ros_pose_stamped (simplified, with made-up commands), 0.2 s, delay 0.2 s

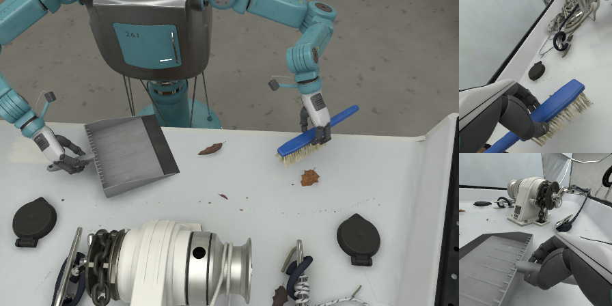R 568 -133 849, -20 54 -82, 94 34 0, 17, tips 15 30 124, 22 61 125, 4 63 125. L 491 506 903, 0 0 -100, -82 -58 0, 31, tips 15 -22 124, 21 -68 126, 4 -69 125. Camera 1185 303 1795, -57 -2 -82, -5 100 1
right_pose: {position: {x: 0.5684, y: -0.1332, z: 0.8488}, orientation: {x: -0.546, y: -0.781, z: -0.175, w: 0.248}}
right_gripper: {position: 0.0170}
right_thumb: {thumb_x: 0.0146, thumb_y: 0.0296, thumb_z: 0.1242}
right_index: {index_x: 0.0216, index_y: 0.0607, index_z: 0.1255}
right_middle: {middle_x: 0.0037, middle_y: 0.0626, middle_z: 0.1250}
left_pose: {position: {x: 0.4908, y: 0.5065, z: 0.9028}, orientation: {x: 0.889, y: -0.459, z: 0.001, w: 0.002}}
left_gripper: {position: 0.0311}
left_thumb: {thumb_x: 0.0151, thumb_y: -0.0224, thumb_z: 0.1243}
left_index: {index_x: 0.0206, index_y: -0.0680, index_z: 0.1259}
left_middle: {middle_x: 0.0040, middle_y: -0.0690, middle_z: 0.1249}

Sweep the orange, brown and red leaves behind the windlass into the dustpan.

right_pose: {position: {x: 0.5509, y: -0.1420, z: 0.8576}, orientation: {x: -0.614, y: -0.640, z: -0.323, w: 0.331}}
right_gripper: {position: 0.0022}
right_thumb: {thumb_x: 0.0181, thumb_y: 0.0476, thumb_z: 0.1184}
right_index: {index_x: 0.0202, index_y: 0.0487, index_z: 0.1216}
right_middle: {middle_x: 0.0040, middle_y: 0.0566, middle_z: 0.1231}
left_pose: {position: {x: 0.4992, y: 0.5374, z: 0.9025}, orientation: {x: 0.948, y: -0.317, z: 0.000, w: 0.000}}
left_gripper: {position: 0.0160}
left_thumb: {thumb_x: 0.0162, thumb_y: -0.0408, thumb_z: 0.1197}
left_index: {index_x: 0.0202, index_y: -0.0551, index_z: 0.1226}
left_middle: {middle_x: 0.0041, middle_y: -0.0642, middle_z: 0.1234}
